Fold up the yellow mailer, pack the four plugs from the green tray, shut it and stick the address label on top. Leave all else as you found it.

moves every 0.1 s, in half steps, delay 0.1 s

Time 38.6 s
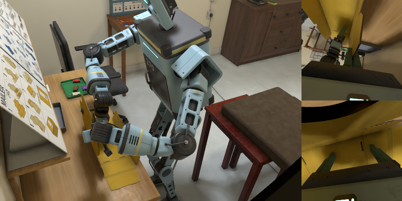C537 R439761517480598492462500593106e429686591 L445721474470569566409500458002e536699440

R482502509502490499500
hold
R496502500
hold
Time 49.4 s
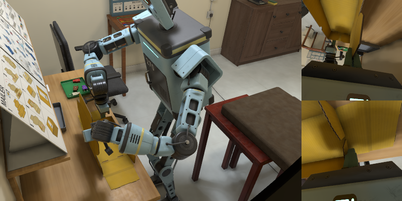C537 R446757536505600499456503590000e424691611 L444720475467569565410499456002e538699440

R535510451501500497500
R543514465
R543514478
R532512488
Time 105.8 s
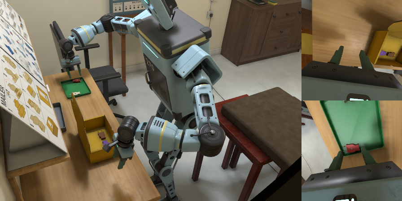C537 R388754641518598492408513463055e441677683 L473738451478597505457486589050e561682432

hold
R499514498500506500500
R499528498500512500500
R501532497500510500500
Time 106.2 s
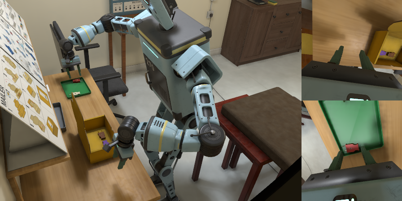C537 R387754641517598491407513465055e441678683 L473738450478597505457486589050e561682432

R501526497500506500500
R504522498
R504520498
hold
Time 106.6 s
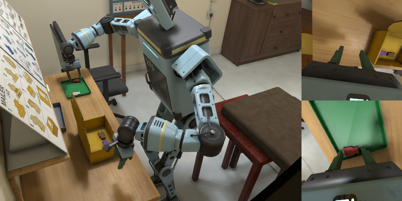C537 R388760640517598491406513470055e440680682 L473738450478597505457486589050e561682432

R500504500
R498500501500500500479
hold
hold
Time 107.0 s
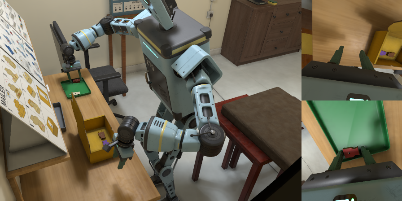C537 R388762641517598491406513470054e440681682 L473738450478597505457486589050e561682432

hold
hold
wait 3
R500486500
R500472500
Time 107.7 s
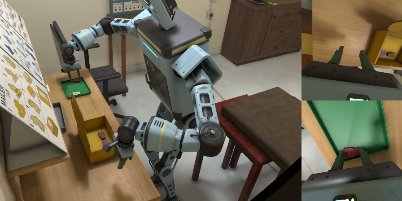C537 R388762640517598491406513470044e440681682 L473738450478597505457486589050e561682432

R500468500
R503468496
R512464476
R524462450
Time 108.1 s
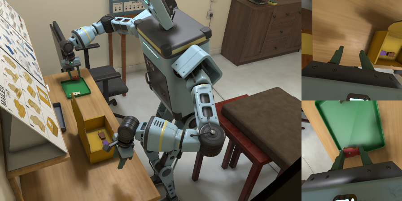C537 R388755640516598491406513470044e441678683 L473738450478597505457486589050e561682432

R529464429502506499500
R533466416502514499500e485494483
R535470401504524498500e477498472
R538476389504532495500e468508458
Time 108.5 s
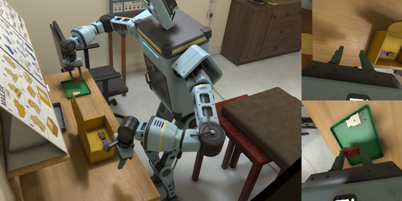C537 R395747623516598491404513477044e439677682 L473738450478597505457486589050e561682432

R540486381506534495500e461516446
R539486379505536497500e461516437
R538486380505536497500e462516430
R538490380504536495500e465518422
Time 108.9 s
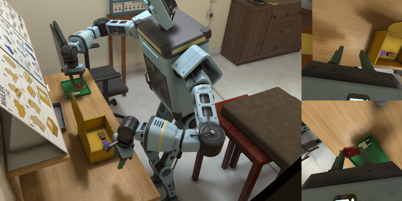C537 R403743597516598491401516504044e431679671 L473738450478597505457486589050e561682432

R542494380504536498500e467518418
R542490380503536501500
R546494383502536504500
R549492385501536506500
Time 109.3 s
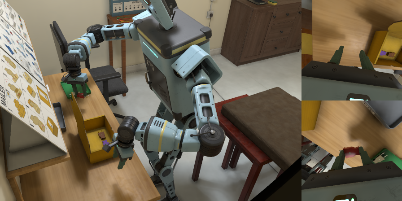C537 R412741571514598490406517531044e424683652 L473738450478597505457486589050e561682433

R560492389498536505500
R567492394498538505500e493510411
R567494394498538505500e498508403
R561496390497536504500e506510396
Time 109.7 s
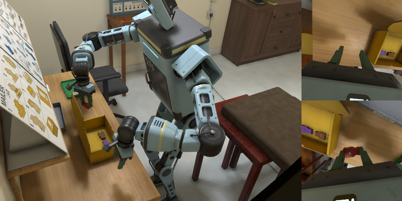C537 R425740546506599487418512556044e421686632 L473738450478597505457486589050e561682432

R552500386497536504500e515510389
R543498382497536504500e524506384
R533498380496536505500e531504385
R528500378496536505500e541500387
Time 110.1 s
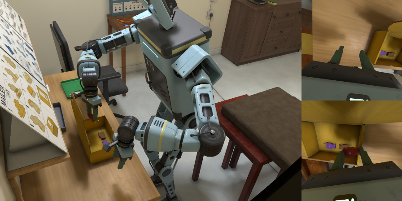C537 R436740521500599485435511576044e424688608 L473738450478597505457486589050e561682433

R527500376495536503500e552496386
R524498384493534504500e557492397
R514500430495522503500
R503500479
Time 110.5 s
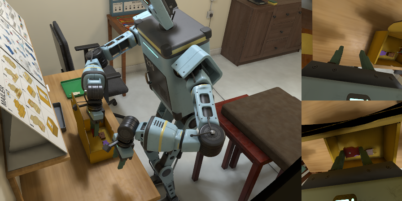C537 R441740495494598483456513589044e435687583 L473738450478597505457486589050e561682432

hold
R496500502
hold
R499506498
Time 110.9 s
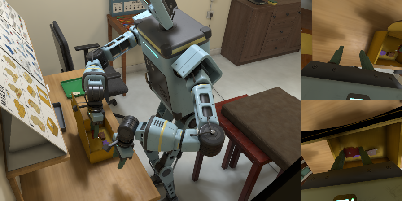C537 R441740495493598482458513590044e437687581 L473738451478597505457486589050e561682433

R497534499
R493564499
R492576497
R494574496
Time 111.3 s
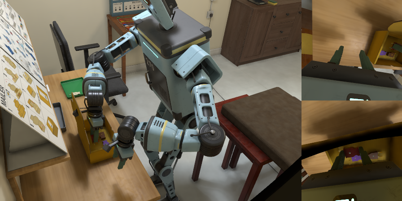C537 R440749494493598483457513590044e438691580 L473738450478597505457486589050e561682432

R496556497
R497538499
R500524500
R501520502500502500514
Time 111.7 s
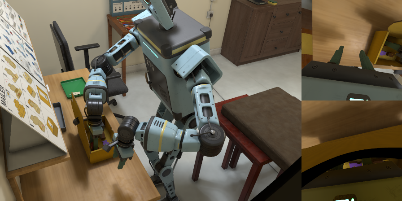C537 R439760494493598482457513590044e442696580 L473738450478597505457486589050e561682432

R500510500500502500511
hold
hold
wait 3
R500480500e491486500
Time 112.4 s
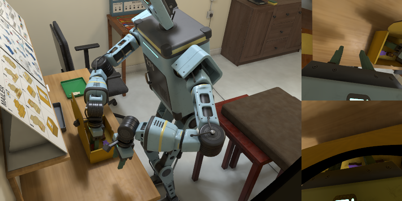C537 R439762494493598482458513590055e443698579 L473738450478597505457486589050e561682432

R500458500e483476502
R503436501e481470503
R504424507500498500500e478468509
R499426530501488502500e467468528
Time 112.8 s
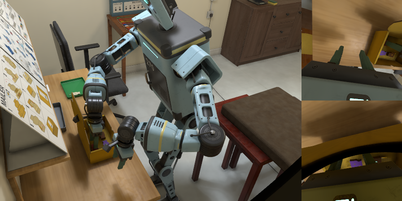C537 R439754494493598482458513590055e440693580 L473738450478597505457486589050e561682432

R491444558502478504500
R482466588503466505500
R476486611504456507500
R471496620505452509500e451490615
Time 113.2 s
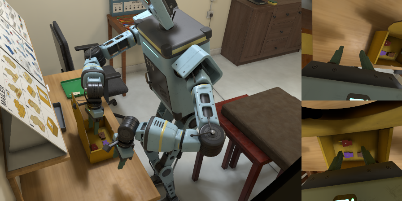C537 R438741506493598482444511582055e430688591 L473738450478597505457486589050e561682433

R469496621505450509500e459484617
R464498619505450506500e469482619
R456500617505452506500
R441502609505452509500
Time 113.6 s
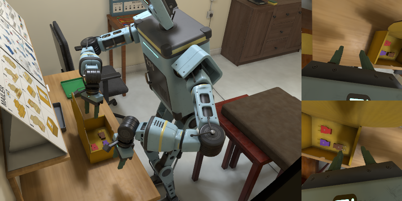C537 R431740532493598482418505557055e421686617 L473738450478597505457485589050e561682433

R429504603505450509500
R429506603505450509500
R432508604505452509500
R440512607504452507500e519476598
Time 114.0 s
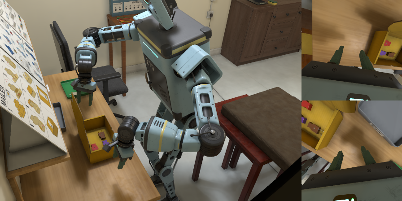C537 R417740555493598482403497523055e421682642 L473738450478597505457485589050e561682432

R446512610505452509500
R452514612505452509500
R453518611505452509500
R459526600504456507500
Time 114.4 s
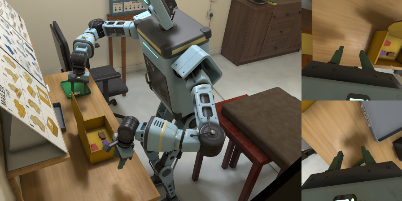C537 R406743579494598482401491486055e427677663 L473738450478597505457486589050e561682432

R463532586504464507500
R465542576503478505500
R469544567
R481528541500500500500
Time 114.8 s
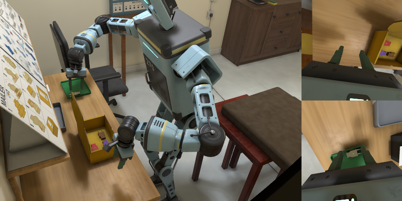C537 R397750599494598482409487461055e434677675 L473738450478597505457486589050e561682432

R493510513
hold
hold
R502514499e495498496
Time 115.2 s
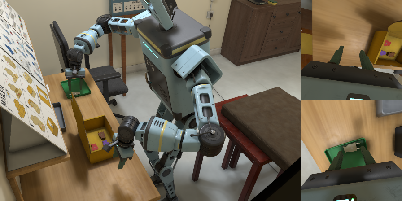C537 R395754605494598482409487461055e436677677 L473738450478597505457486589050e561682432

R502528499500498500500
R500528500
R500524500
R502522499
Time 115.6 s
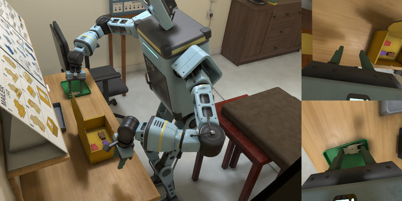C537 R395758604494598482409487460055e435678676 L473738450478597505457486589050e561682432

R501520497
R499512498
hold
hold
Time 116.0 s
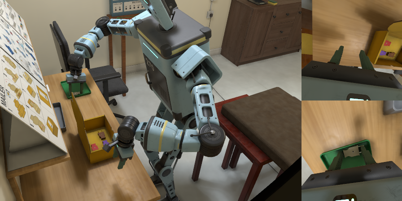C537 R395762604494598482409487460055e435680675 L473738450478597505457486589050e561682432

R500500500500500500479
hold
hold
hold
hold
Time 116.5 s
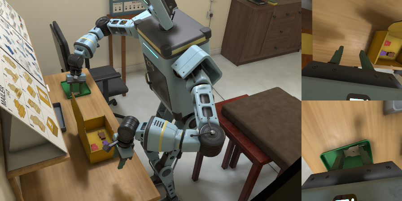C537 R395762604494598482409487460044e435680675 L473738450478597505457486589050e561682432

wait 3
R500486500
R500472500
R498466501
R501468497
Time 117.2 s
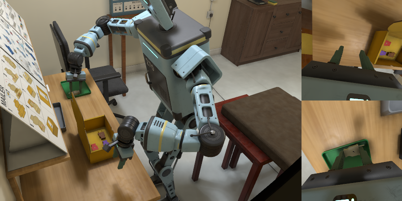C537 R395758604494598482409487460044e435679676 L473738450478597505457486589050e561682432

R511466478
R522462455500504500500
R532458430500518496500
R539458413498534492500e468498451
